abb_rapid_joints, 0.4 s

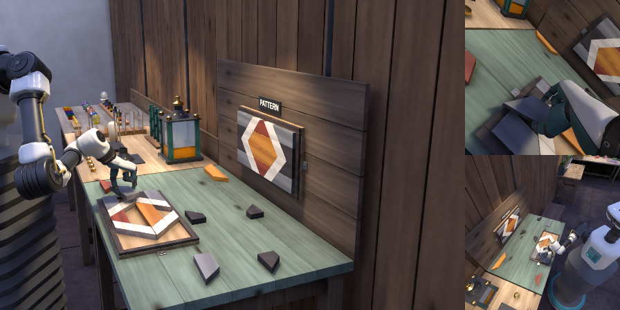R joints -39 22 135 -15 -71 58, 241 -341 67, 3 -1 -100, 79 -62 3, 29, tips 15 16 124, 16 75 125, 7 45 62, -10 43 56, -22 42 51. Torso joints 460. Base. Camera -1171 -1094 622, 93 24 -27, 25 -97 -1
MoveAbsJ [-39.2,21.8,135.3,-15.2,-71.3,57.9], vmax, fine, tool0;
g_MoveTo 28.7;
Set_thumb [14.9,16.2,124.4];
Set_index [15.7,74.7,125.3];
Set_middle [6.6,45.3,62.5];
Set_ring [-10.0,42.5,55.9];
Set_little [-21.9,41.8,50.5];
Set_torso [459.8];
Set_base [0.0,0.0,0.0];

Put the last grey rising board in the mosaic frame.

MoveAbsJ [-41.0,21.3,136.0,-16.0,-70.1,58.1], vmax, fine, tool0;
g_MoveTo 13.3;
Set_thumb [16.3,38.5,120.3];
Set_index [17.7,52.0,119.4];
Set_middle [6.6,44.9,62.8];
Set_ring [-10.1,42.7,55.8];
Set_little [-21.6,41.8,50.4];
Set_base [0.0,-0.1,0.0];
